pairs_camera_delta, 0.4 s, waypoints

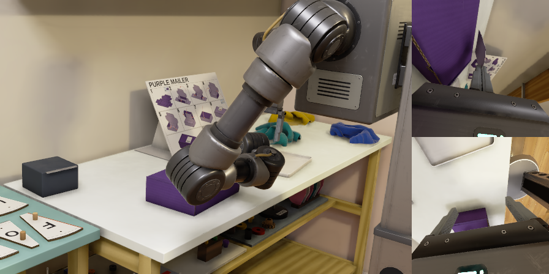R 171 -9 1731, -12 98 17, 85 19 -49, 108. L 5 36 1552, -52 6 86, -23 -97 -7, 0. Camera 1390, 6 -96 -26

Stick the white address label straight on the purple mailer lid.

R: position x=-89 y=+25 z=-52 rotation rx=+0.2 ry=+0.3 rz=+0.5 grip=-41 | L: position x=+5 y=+40 z=+6 rotation rx=-0.1 ry=-1.3 rz=-0.3 grip=+1
